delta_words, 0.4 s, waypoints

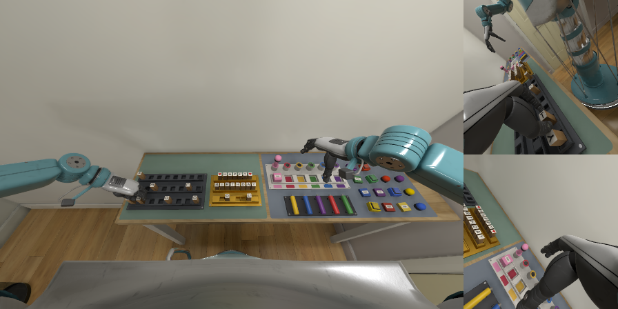R 272 422 283, 1 100 0, -29 0 96, 96, tips 15 -12 123, 21 106 124, 4 106 125. L -355 571 224, 0 100 0, -100 0 -1, 11, tips 15 -28 124, 15 -65 125, 7 -43 74. Base. Head 0 53. Camera 624, 0 80 61, 100 0 0

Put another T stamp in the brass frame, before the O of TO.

R right 0 L right 0 close 9t500493500i501507500m500500500
